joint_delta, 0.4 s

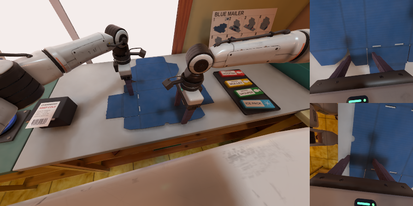R joints 101 50 -107 125 94 -80 -14, 353 -190 17, -4 0 -100, 100 -6 -4, 91. L joints 87 4 -89 56 -95 88 -39, 571 18 17, 5 0 -100, -100 1 -5, 84. Torso joints 329. Base. Head -14 54. Camera 138 -17 429, 57 -14 -81, -23 -97 0

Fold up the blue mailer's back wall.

R473437504308672424358497 L507583467718394420649497 B500500500 E499500
